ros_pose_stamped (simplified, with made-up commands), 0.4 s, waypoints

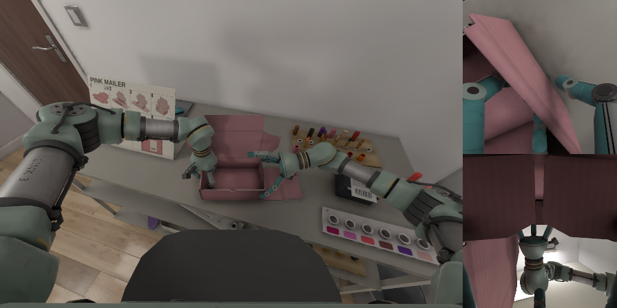R 481 -87 92, -3 95 -30, -87 13 48, 142, tips 0 -96 138, 81 48 139, -78 45 141. L 496 98 30, 1 0 -100, 2 100 0, 51, tips 0 31 147, 33 -18 148, -27 -16 147. Base. Head 0 49. Camera 105 -1 615, 66 0 -76, 0 -100 0
right_pose: {position: {x: 0.4814, y: -0.0867, z: 0.0918}, orientation: {x: -0.413, y: 0.694, z: 0.516, w: 0.287}}
right_gripper: {position: 0.1421}
right_thumb: {thumb_x: 0.0000, thumb_y: -0.0961, thumb_z: 0.1376}
right_index: {index_x: 0.0813, index_y: 0.0482, index_z: 0.1387}
right_middle: {middle_x: -0.0778, middle_y: 0.0445, middle_z: 0.1407}
left_pose: {position: {x: 0.4958, y: 0.0981, z: 0.0301}, orientation: {x: 0.012, y: 1.000, z: 0.000, w: 0.003}}
left_gripper: {position: 0.0507}
left_thumb: {thumb_x: 0.0000, thumb_y: 0.0305, thumb_z: 0.1465}
left_index: {index_x: 0.0331, index_y: -0.0183, index_z: 0.1476}
left_middle: {middle_x: -0.0273, middle_y: -0.0162, middle_z: 0.1470}
base: {forward: 0.0000, left: 0.0000, turn_left: 0.000}
head: {pan: 0.003, tilt: 0.851}

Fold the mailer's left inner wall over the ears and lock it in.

right_pose: {position: {x: 0.4815, y: -0.0870, z: 0.0916}, orientation: {x: -0.413, y: 0.694, z: 0.515, w: 0.287}}
right_thumb: {thumb_x: 0.0000, thumb_y: -0.0950, thumb_z: 0.1377}
right_index: {index_x: 0.0793, index_y: 0.0442, index_z: 0.1406}
right_middle: {middle_x: -0.0794, middle_y: 0.0455, middle_z: 0.1399}
left_pose: {position: {x: 0.4956, y: 0.0995, z: 0.0297}, orientation: {x: 0.012, y: 1.000, z: 0.000, w: 0.003}}
left_gripper: {position: 0.0433}
left_thumb: {thumb_x: 0.0000, thumb_y: 0.0311, thumb_z: 0.1468}
left_index: {index_x: 0.0253, index_y: -0.0144, index_z: 0.1464}
left_middle: {middle_x: -0.0251, middle_y: -0.0141, middle_z: 0.1459}
base: {forward: 0.0001, left: 0.0000, turn_left: 0.000}
